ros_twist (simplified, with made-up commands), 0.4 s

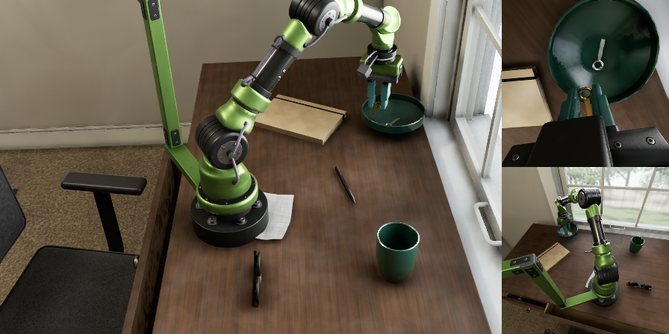R 477 104 85, -1 0 -100, 59 -81 0, 21. Camera -398 -963 950, 34 71 -61, 88 -47 -7

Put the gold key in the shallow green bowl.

twist: {linear: {x: 0.126, y: -0.022, z: -0.115}, angular: {x: 0.00, y: 0.00, z: 0.00}}
gripper: {position: 0.000}
